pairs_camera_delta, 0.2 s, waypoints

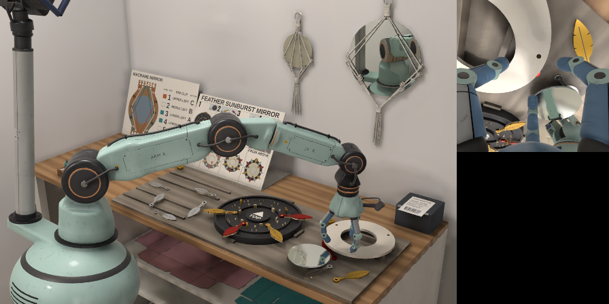R 334 252 1672, 1 93 38, -64 30 -71, 76, tips 0 -46 147, 40 23 146, -40 23 146. Base. Camera 950, -2 -92 -38

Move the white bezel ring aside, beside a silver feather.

position x=+1 y=+6 z=+4 rotation rx=-0.1 ry=-0.2 rz=+0.0 grip=+1 thumb thumb_x=+0 thumb_y=+0 thumb_z=+0 index index_x=+0 index_y=+0 index_z=+0 middle middle_x=+0 middle_y=+0 middle_z=+0 | base forward=+0 left=+0 turn_left=+0.0
